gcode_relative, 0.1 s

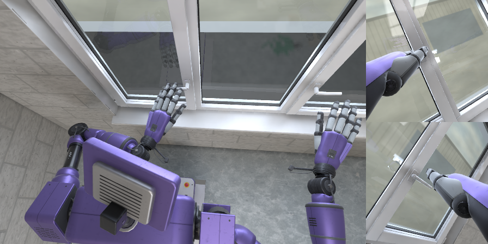R 550 -885 1125, 68 -20 -71, 65 -29 70, 49, tips 97 182 130, 46 246 176, 8 268 179, -31 254 170, -70 215 149. L 617 -99 1076, 60 -40 -69, -71 13 -70, 53, tips 97 -182 131, 46 -251 170, 7 -271 175, -31 -260 161, -68 -211 154. Camera 106 -300 2361, 34 12 -93, 9 -99 -9

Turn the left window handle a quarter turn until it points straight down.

T2 G91 G1 X1.8 Y-12.6 Z-3.0 A-3.9 B0.0 C-0.2 S50.8
T2 M100 (middle) 0.2 1.0 0.7
T2 M100 (ring) 0.2 1.1 1.1
